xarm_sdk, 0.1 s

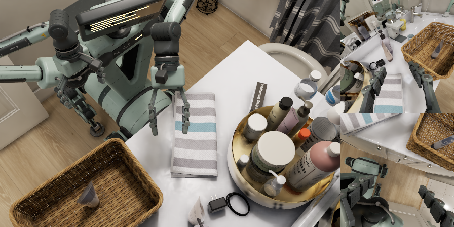R 230 -246 171, 21 -9 -97, 9 -99 11, 116. L 500 -161 229, 58 -49 -65, -65 -76 0, 66. Camera 760 -420 1016, -33 32 -89, 69 72 1
right.set_servo_cartesian([230.0, -246.4, 171.1, 173.4, -11.4, 6.5])
right.set_gripper_position(850)
left.set_servo_cartesian([500.0, -161.3, 229.0, -179.7, -49.5, -40.8])
left.set_gripper_position(481)

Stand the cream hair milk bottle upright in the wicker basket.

right.set_servo_cartesian([229.9, -246.4, 171.2, 173.3, -11.4, 6.5])
left.set_servo_cartesian([517.4, -110.0, 232.0, -179.5, -48.5, -32.5])
